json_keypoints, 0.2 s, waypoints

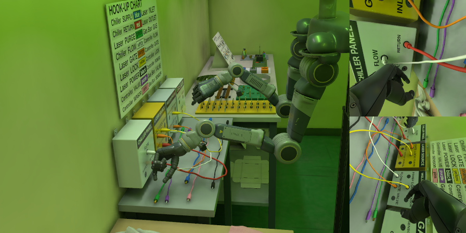R 567 -169 179, 65 -31 -69, 51 86 9, 17, tips 15 24 124, 15 70 125, 6 43 74, -10 40 66, -21 39 59. L 613 383 80, 21 68 -70, -97 25 -5, 11, tips 15 -29 124, 15 -66 125, 6 -44 74, -10 -40 66, -22 -39 59. Base. Camera 266 1499 730, 23 -91 -34, -97 -21 -8
{"right": {"points": [488.4, -131.8, 262.0, 557.2, -185.2, 177.4, 575.9, -153.4, 180.7], "thumb": [15.1, 24.4, 124.4], "index": [14.9, 69.5, 125.2], "middle": [6.4, 43.3, 73.8], "ring": [-10.1, 40.2, 65.9], "little": [-21.2, 39.3, 59.4]}, "left": {"points": [587.1, 301.9, 164.7, 597.8, 387.0, 79.4, 627.4, 379.4, 81.1], "thumb": [15.3, -29.0, 124.1], "index": [14.9, -65.7, 125.3], "middle": [6.2, -43.7, 74.4], "ring": [-9.6, -40.1, 65.6], "little": [-21.6, -39.0, 59.1]}, "base": [0.0, 0.0, 0.000]}

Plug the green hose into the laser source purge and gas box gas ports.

{"right": {"points": [496.5, -172.6, 249.7, 563.1, -230.0, 166.0, 583.6, -200.0, 169.8], "thumb": [14.5, 24.5, 124.4], "index": [14.8, 69.3, 125.2], "middle": [6.3, 43.5, 74.1], "ring": [-10.1, 40.0, 65.8], "little": [-20.5, 38.6, 58.8]}, "left": {"points": [604.4, 300.4, 148.2, 602.9, 386.2, 63.0, 632.8, 383.0, 64.6], "thumb": [15.2, -29.1, 124.1], "index": [14.9, -64.6, 125.3], "middle": [6.1, -43.7, 73.6], "ring": [-9.6, -40.0, 65.6], "little": [-21.4, -39.0, 59.1]}}
